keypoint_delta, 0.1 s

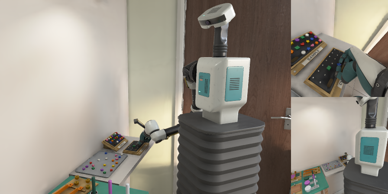R -45 590 1393, -46 88 12, 19 -3 98, 3, tips 18 33 106, 18 58 108, 6 43 69, -10 41 62, -21 40 56. Base. Camera 1445, 0 19 98, 100 0 0

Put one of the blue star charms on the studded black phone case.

R502501502502500505500500496t500502499i500497499m500500501r500500500l501500500 B500500500
